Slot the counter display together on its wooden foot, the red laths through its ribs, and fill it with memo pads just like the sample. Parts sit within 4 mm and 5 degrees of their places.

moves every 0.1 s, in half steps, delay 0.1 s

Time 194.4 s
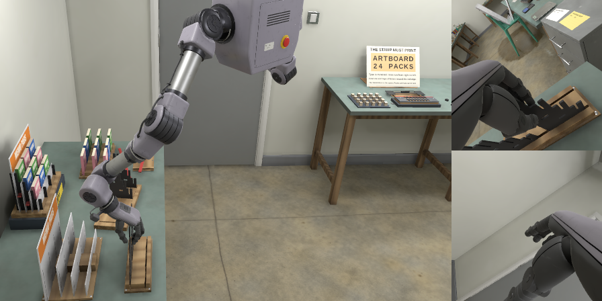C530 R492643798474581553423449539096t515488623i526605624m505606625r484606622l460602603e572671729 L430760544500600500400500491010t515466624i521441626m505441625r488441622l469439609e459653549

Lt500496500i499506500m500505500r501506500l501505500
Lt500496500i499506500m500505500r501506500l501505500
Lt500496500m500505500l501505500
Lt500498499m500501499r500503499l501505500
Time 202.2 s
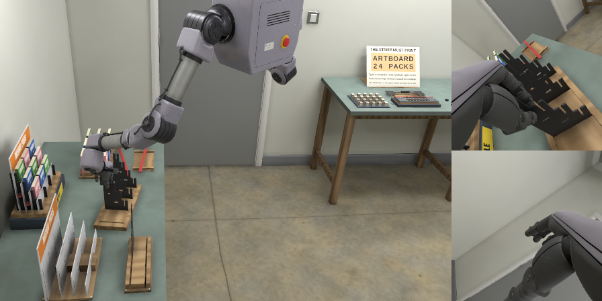C530 R492643798474580553423449539096t515488623i526605624m505606625r484606622l460602603e572671729 L394761626499599511496511401002t515463624i521446626m505446625r489452622l471451609e452669575

Lt500506500i501492500m500493500r499492500l498492500
Lm500493500r499492500l497488501
Lt500503500r499491500l498492500
Lr499493500l499494500
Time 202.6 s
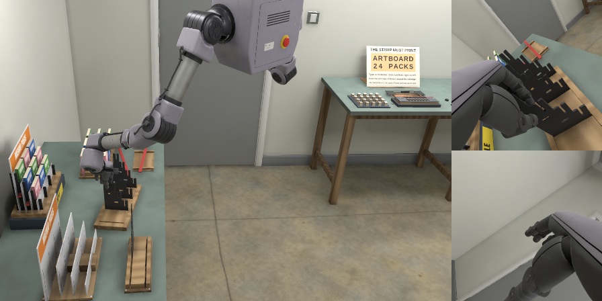C530 R492643798474581554423449539096t515488623i526605624m505606625r484606622l460602603e572671729 L394761626499599511496511401013t515468624i522439626m505439625r488444622l470442610e452668575

L500498500
L500494500
L500490500
L500482500
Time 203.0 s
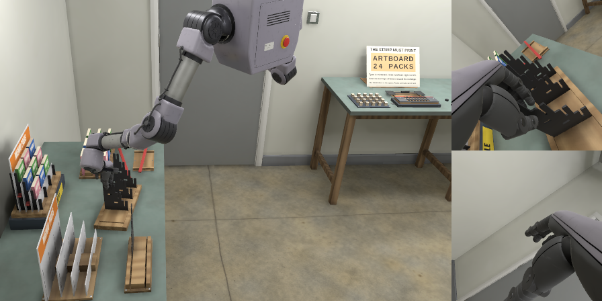C530 R492643798474581553423449539096t515488623i526605624m505606625r484606622l460602603e572671729 L394761626499599511496511401016t515469624i522438626m505438625r488438622l469437610e452668574

L500476500
L500474500
L498474500
L498472500
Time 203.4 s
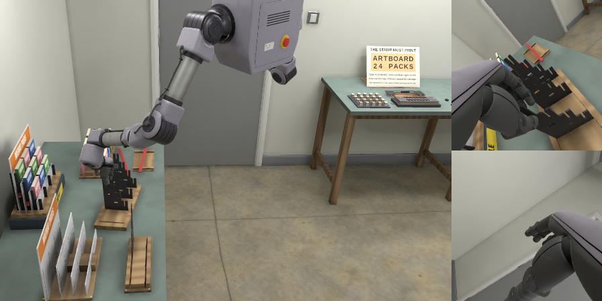C530 R492643798474581553423449539096t515488623i526605624m505606625r484606622l460602603e572671729 L394756626499599511496511401016t515469624i522438626m505438625r488437622l468436610e453667570

L500472500
L500472500
L502474500500502500500
L506474499500508500500
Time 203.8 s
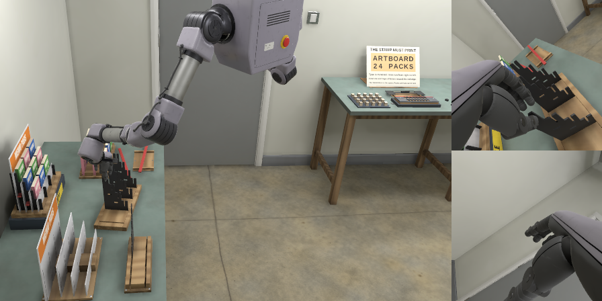C530 R492643798474581553423449539096t515488623i526605624m505606625r484606622l460602603e572671729 L394750626499599511496511401016t515469624i522438626m505438625r488437622l468436610e453664566

L513478496498514500500
L519480493498522500500
L522482489498528500500
L525484484498530500500
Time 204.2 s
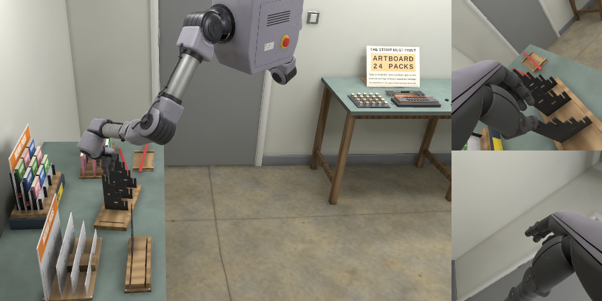C530 R492643798474581553423449539096t515488623i526605624m505606625r484606622l460602603e572671729 L396745625500600510486510401016t515469624i522438626m505438625r488437622l468436610e452661562

L526488480498528500500
L525490474498528500500
L528488468498530502500
L537486449496538501500
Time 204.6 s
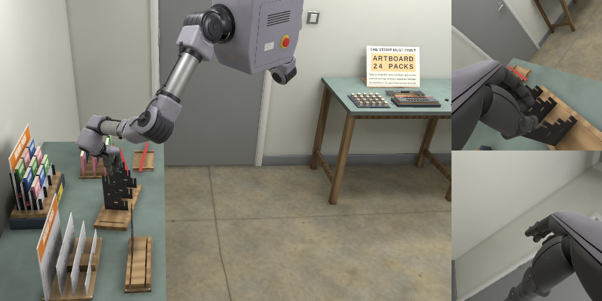C530 R492643798474581553423449539096t515488623i526605624m505606625r484606622l460602603e572671729 L402742621501600508465508407016t515469624i522438626m505438625r488437622l468436610e451658559

L548486429496550501500
L553490412496558501500
L557492400496564501500
L554500395496566501500
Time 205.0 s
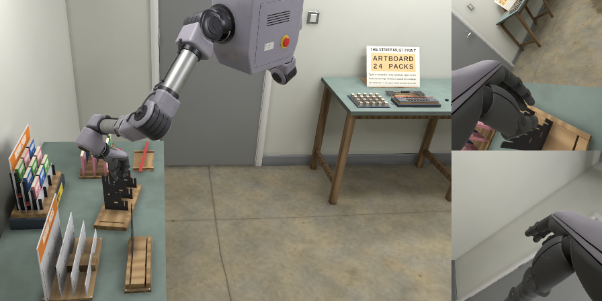C530 R492643798474581553423449539096t515488623i526605624m505606625r484606622l460602603e572671729 L412739606501600505434505425016t515469624i522438626m505438625r488437622l468436610e450650550

L550506397496566501500
L545516402496566501500
L536520417496562501500
L524520443496548501500
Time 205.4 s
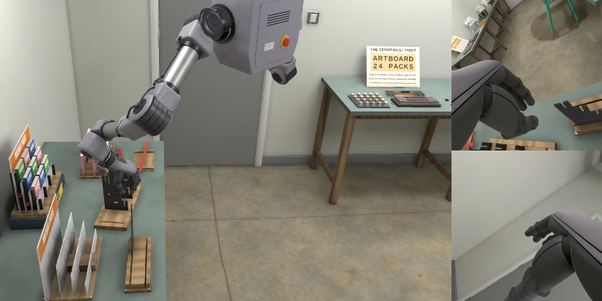C530 R492643798474581553423449539096t515488623i526605624m505606625r484606622l460602603e572671729 L423740584501600502406501466016t515469624i522438626m505438625r488437622l468436610e452644544

L514518464498534502500
L507510483498518502500
L503504494
hold
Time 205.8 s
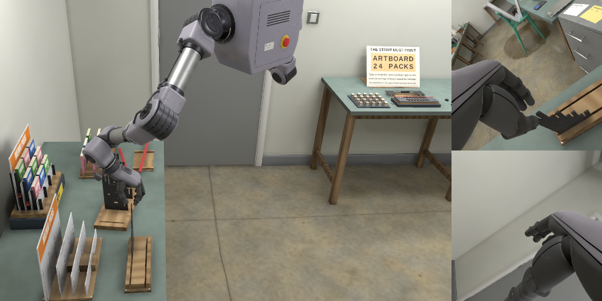C530 R492643798474581553423449539096t515488623i526605624m505606625r484606622l460602603e572671729 L426743575500600501400500492016t515469624i522438626m505438625r488437622l468436610e456647544

hold
L500514500
L500528500
L500544500
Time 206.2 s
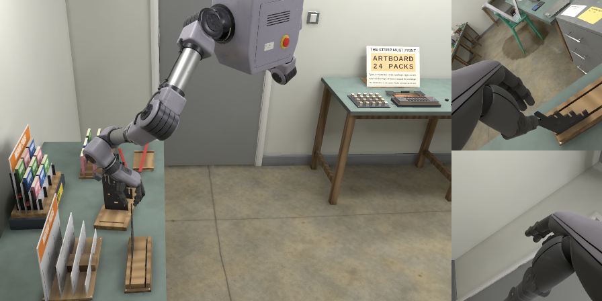C530 R492643798474581553423449539096t515488623i526605624m505606625r484606622l460602603e572671729 L426745575500600500400500492016t515469624i522438626m505438625r488437622l468436610e457648545

L498552498500498500500
L500552500
L500548500
L502534502
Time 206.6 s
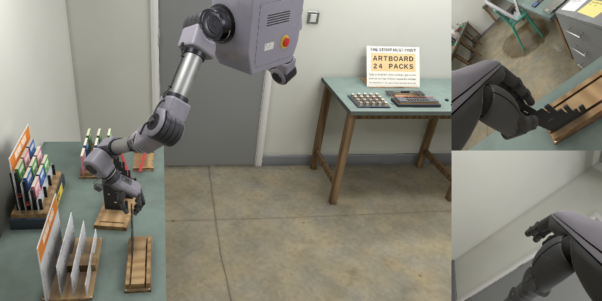C530 R492643798474580554423449539096t515488623i526605624m505606625r484606622l460602603e572671729 L426755575501600500400501491016t515469624i522438626m505438625r488437622l468436610e460658554

L500518500
L500508500
hold
L500500500
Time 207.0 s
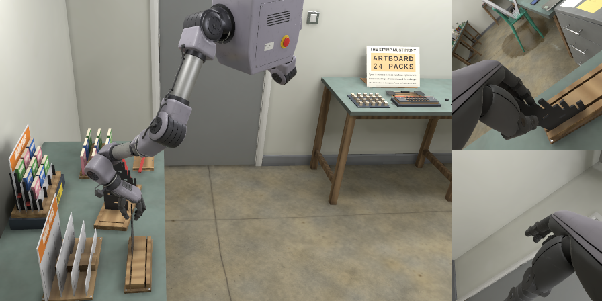C530 R492643798474580554423449539096t515488623i526605624m505606625r484606622l460602603e572671729 L426760575500600500400500491016t515469624i522438626m505438625r488437622l468436610e461662558

Lt500499500i500503499m500502500r500502500l501503500
Lt500496500i499506499m500505500r500505500l501506500
Lt500496500m500505500l501506500
Lt500496500i500504500m500505500r500505500l501506500
Lt500496500i500504500m500505500r500505500l501506500
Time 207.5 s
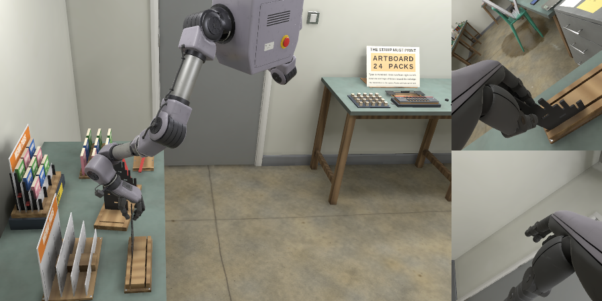C530 R492643798474581553423449539096t515488623i526605624m505606625r484606622l460602603e572671729 L426760575500600500400500491009t515466624i521443625m505442625r488441622l470442610e461662558

Lm500505500r500505500
Lt500496500i500504500m500505500r500505500
Lt500498500i500504500
Lt501496499i500501500m500501499r500504500l501503499
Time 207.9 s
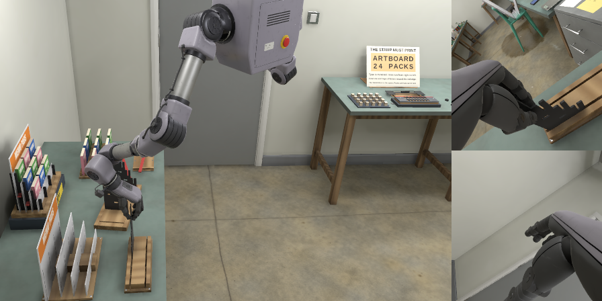C530 R492643798474581553423449539096t515488623i526605624m505606625r484606622l460602603e572671729 L426760575500600500400500491001t515463624i521446625m505447626r489447622l471447610e461662558

Lt501492497i500502498m500501498
Lt501488496i500503498m500502498
Lt501490496i500504498
Li499506498m500505498r500501500
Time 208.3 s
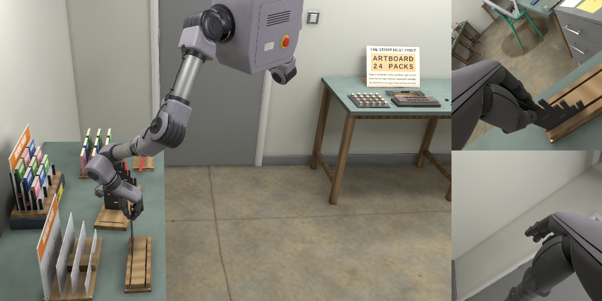C530 R492643798474581553423449539096t515488623i526605624m505606625r484606622l460602603e572671729 L426760575500600500400500491000t515460624i521446625m505446625r489451622l471450609e461662558

Lt501491497
hold
hold
L500494500
L500486500
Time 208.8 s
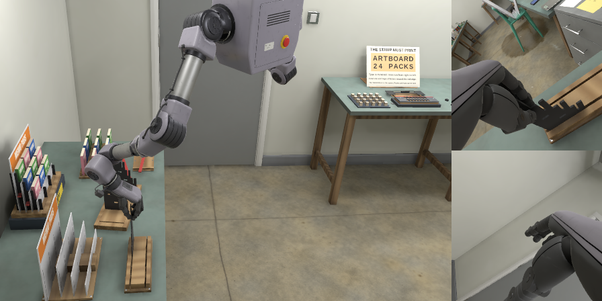C530 R492643798474580554423449539096t515488623i526605624m505606625r484606622l460602603e572671729 L426760575500600500400500491000t515461624i521447625m505447625r489452622l471450609e461662558

L498470498
L500458498
L500454500
L500462500
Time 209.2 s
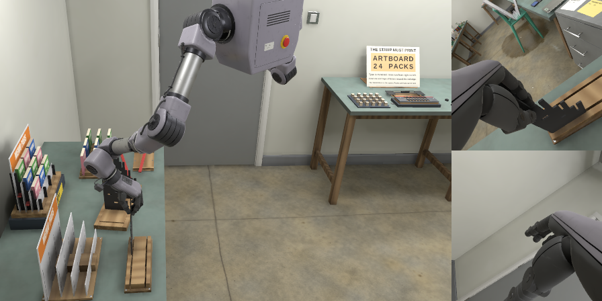C530 R492643798474581553423449539096t515488623i526605624m505606625r484606622l460602603e572671729 L426753575500600500400500491000t515461624i521447625m505447625r489452622l471450609e460657553

L500478500
hold
hold
hold
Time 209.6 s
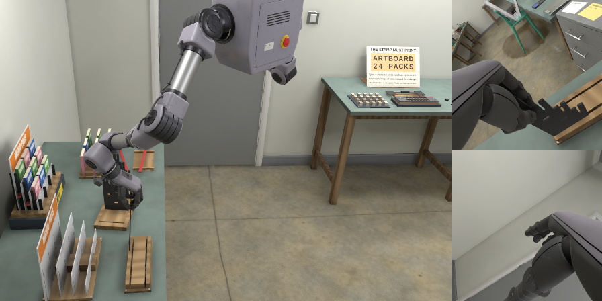C530 R492643798474581553423449539096t515488623i526605624m505606625r484606622l460602603e572671729 L426749575500600500400500491000t515461624i521447625m505447625r489452622l471450609e458653548

L492496509500490500500
L485492518500478498500
L472490532500464498500
L463488540500452498500
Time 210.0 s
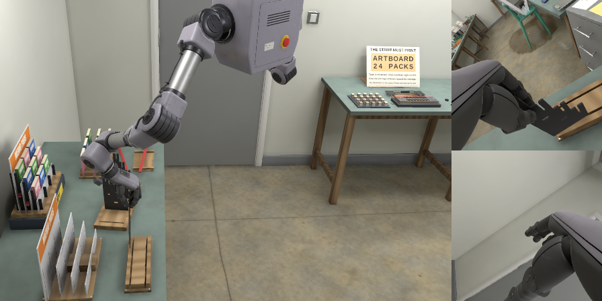C530 R492643798474580554423449539096t515488623i526605624m505606625r484606622l460602603e572671729 L424748578501600500402501480000t515461624i521447625m505447625r489452622l471450609e457652548

L456490547500444498500
L453494549500440498500
L455498549502440498500
L453502549502440498500
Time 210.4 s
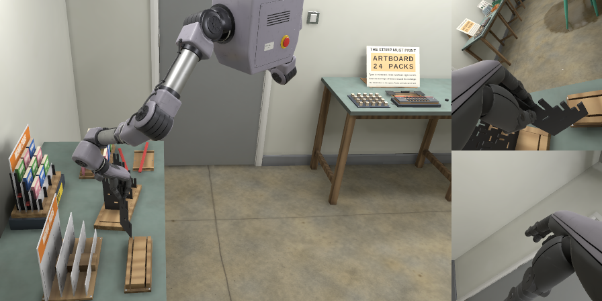C530 R492643798474580554423449539096t515488623i526605624m505606625r484606622l460602603e572671729 L415746588502600500419502441000t515461624i521447625m505447625r489452622l471450609e451651550

L452508547502442498500
L450512544502440498500
L446514544502438498500
L447516540502442500500
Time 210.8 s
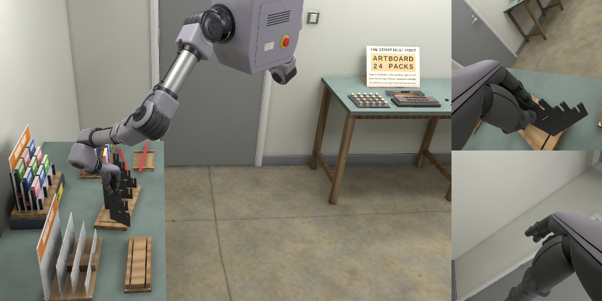C530 R492643798474580554423449539096t515488623i526605624m505606625r484606622l460602603e572671729 L404748598504600503454504411000t515461624i521447625m505447625r489452622l471450609e449653554

L452522535502448500500
L457526525502456500500
L471526517502472500500
L487520506502488502500
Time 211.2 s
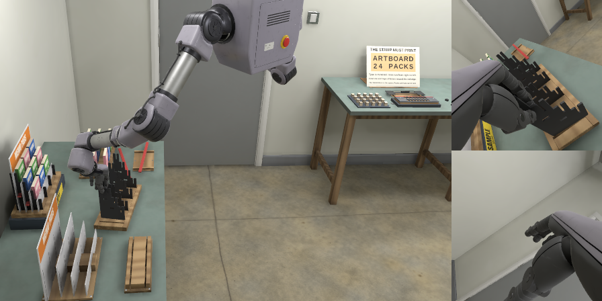C530 R492643798474580554423449539096t515488623i526605624m505606625r484606622l460602603e572671729 L394753605503600506488506401000t515461624i521447625m505447625r489452622l471450609e448657560

L496512501500496502500
hold
hold
hold
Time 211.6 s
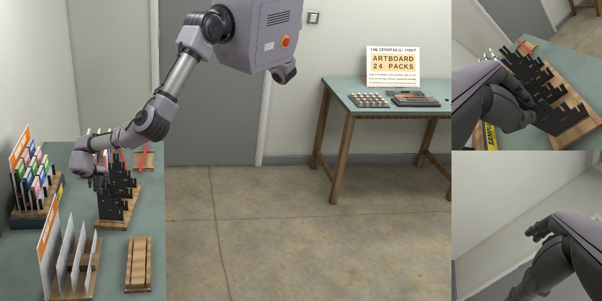C530 R492643798474580554423449539096t515488623i526605624m505606625r484606622l460602603e572671729 L393755606503600506491506401000t515461624i521447625m505447625r489452622l471450609e448659562

hold
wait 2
L500504500
L500508502
L500512502
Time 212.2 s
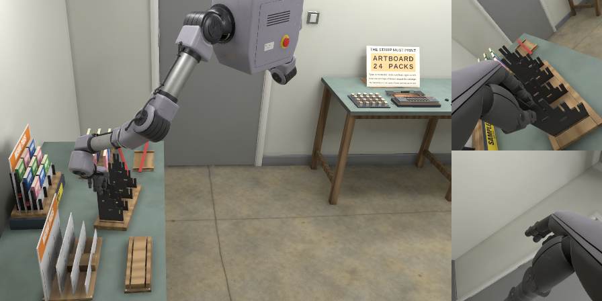C530 R492643798474581553423449539096t515488623i526605624m505606625r484606622l460602603e572671729 L393755606502600506491506401000t515461624i521447625m505447625r489452622l471450609e448660562

L500516500
L500516500
L500512502
hold
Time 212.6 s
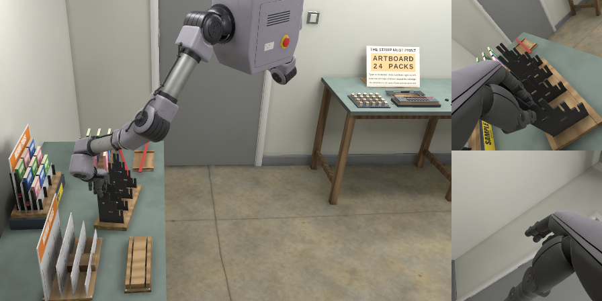C530 R492643798474580554423449539096t515488623i526605624m505606625r484606622l460602603e572671729 L393758606502600506491506401000t515461624i521447625m505447625r489452622l471450609e447661566

hold
hold
hold
L500498498502500500500
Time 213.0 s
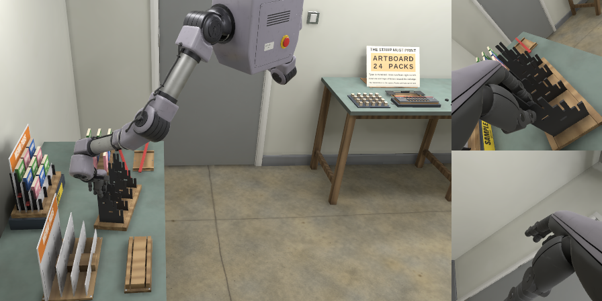C530 R492643798474581553423449539096t515488623i526605624m505606625r484606622l460602603e572671729 L393759606502600506491506401000t515460624i521447625m505447625r489452622l471450609e447662566

L501492496
L501488496502500500500
L500488498504502501500
L498492500
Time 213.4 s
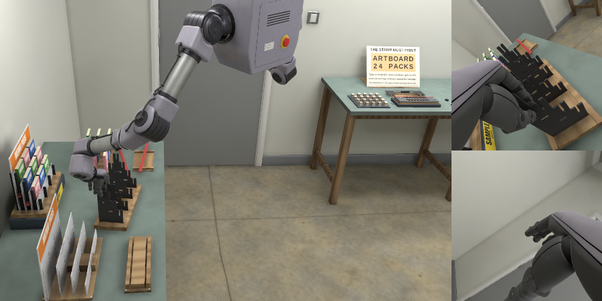C530 R492643798474581553423449539096t515488623i526605624m505606625r484606622l460602603e572671729 L393757606502600507491507401000t515461624i521447625m505447625r489452622l471450609e448661564

hold
hold
hold
L502502500
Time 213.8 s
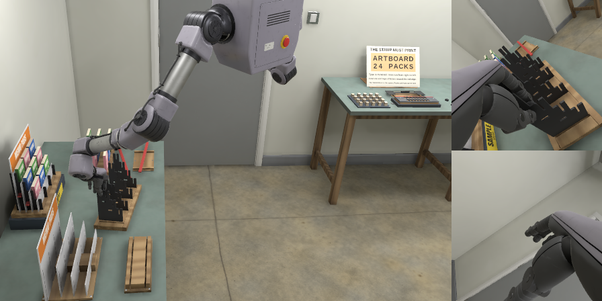C530 R492643798474580554423449539096t515488623i526605624m505606625r484606622l460602603e572671729 L392756605502600508490508401000t515461624i521447625m505447625r489452622l471450609e447660564

L504506501
L504510499
L502512500
L500512500
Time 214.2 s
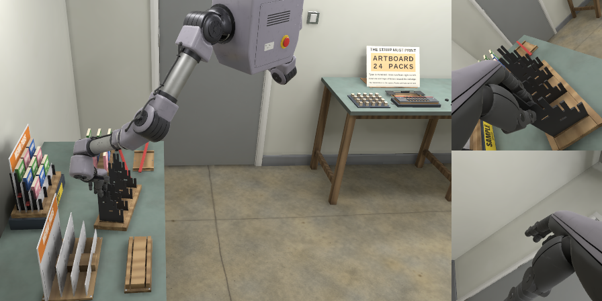C530 R492643798474580554423449539096t515488623i526605624m505606625r484606622l460602603e572671729 L393758605502600508490509401000t515461624i521447625m505447625r489452622l471450609e447661565

L500510500
L500506500
hold
L500500500
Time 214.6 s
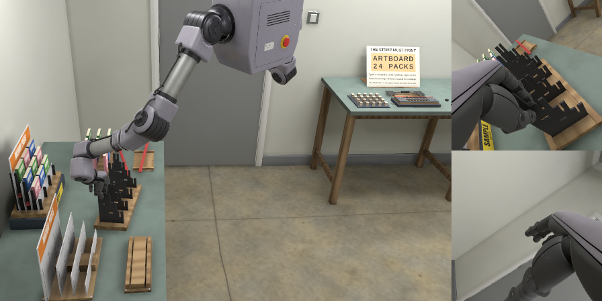C530 R492643798474580554423449539096t515488623i526605624m505606625r484606622l460602603e572671729 L393760605502600508490509401000t515461624i521447625m505447625r489452622l471450609e447662567

hold
hold
L498506500
L496510499498500500500
L498512502498498498500
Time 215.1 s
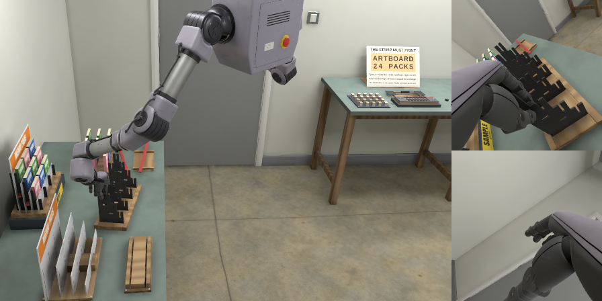C530 R492643798474581554423449539096t515488623i526605624m505606625r484606622l460602603e572671729 L393761605502600508490508401000t515461624i521447625m505447625r489452622l471450609e447662567

L498512502498498498500
hold
hold
L500502498
